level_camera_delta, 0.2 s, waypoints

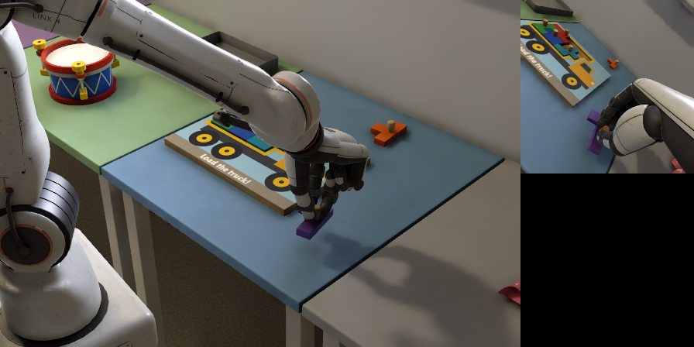R 72 789 1059, 0 100 0, 54 0 84, 5, tips 22 53 176, 34 77 177, 9 81 179, -14 57 86, -30 56 78. Base. Camera 870, -1 56 83, 100 2 0

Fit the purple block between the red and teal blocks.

R485485586500509500495t500509497i499499500m499493497r500501495l499502495 B500500500
